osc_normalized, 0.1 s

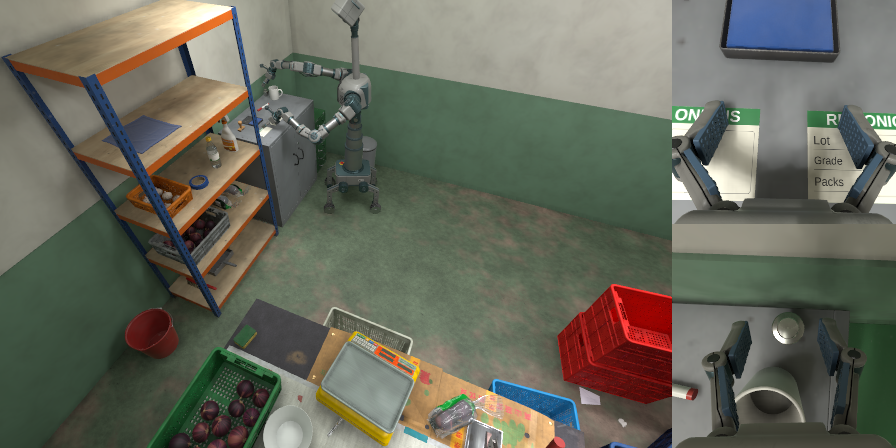R 766 -367 108, 53 -18 -83, -33 -95 0, 61. L 710 109 9, 71 -31 -64, -40 -92 1, 96. Base. Camera 185 2451 1419, -1 -67 -74, -100 1 0

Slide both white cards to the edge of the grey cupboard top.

[-0.002, -0.001, 0.001, 0.000, 0.000, 0.000, -0.27, -0.002, 0.002, -0.010, 0.000, 0.000, 0.000, -1.00, 0.000, 0.000, 0.000]
